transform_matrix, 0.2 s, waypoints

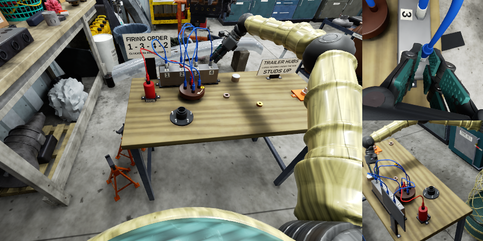R 988 -496 159, 24 51 -83, 90 -44 0, 15. Base. Camera 128 -25 618, 66 -20 -72, -29 -96 0
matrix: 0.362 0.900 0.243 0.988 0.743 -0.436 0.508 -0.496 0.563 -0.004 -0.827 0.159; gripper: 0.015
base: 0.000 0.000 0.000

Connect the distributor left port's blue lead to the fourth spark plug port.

matrix: 0.361 0.900 0.245 0.988 0.737 -0.436 0.516 -0.495 0.571 -0.006 -0.821 0.161; gripper: 0.027
